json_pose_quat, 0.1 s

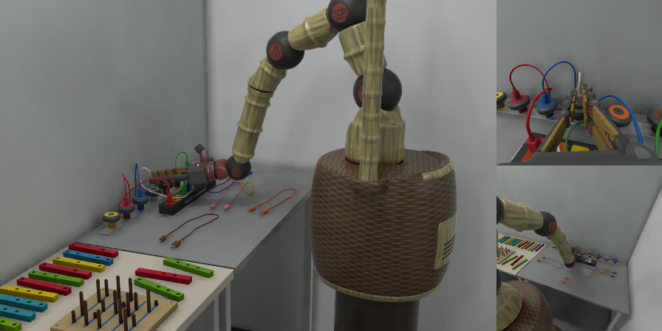R 742 84 83, 90 38 -19, 39 -92 1, 11. Base. Camera -620 1696 734, 51 -81 -28, -85 -53 0
{"arm": {"position": [0.742, 0.084, 0.083], "rotation": [0.122, -0.756, -0.157, -0.624], "gripper": 0.011}, "base": [0.000, 0.000, 0.000]}

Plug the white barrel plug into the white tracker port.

{"arm": {"position": [0.738, 0.083, 0.067], "rotation": [0.118, -0.767, -0.157, -0.611], "gripper": 0.002}}
